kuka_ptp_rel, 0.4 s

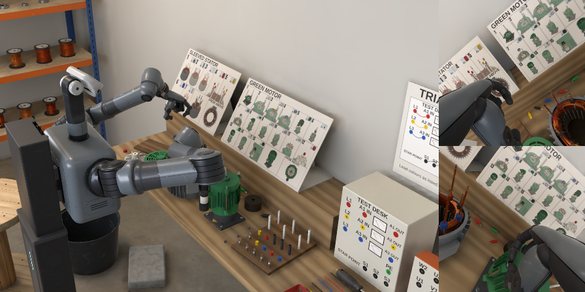R joints 93 65 -94 133 53 -70 96, 516 -55 187, 0 -1 -100, 100 4 -1, 0, tips 18 35 107, 25 56 110, 6 45 66, -13 42 58. L joints 34 62 -12 128 53 -100 52, 546 260 289, 0 0 -100, -99 -11 0, 28, tips 17 -16 108, 27 -78 109, 6 -44 75, -13 -40 66. Torso joints 610. Base. Camera -402 -1595 1292, 46 74 -48, 85 -53 0

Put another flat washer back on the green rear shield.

R: PTP_REL {A1 -0.42, A2 -0.11, A3 -0.26, A4 -0.05, A5 -0.68, A6 0.14, A7 0.23}
R: GRIP(0.5)
L: GRIP(28.6)
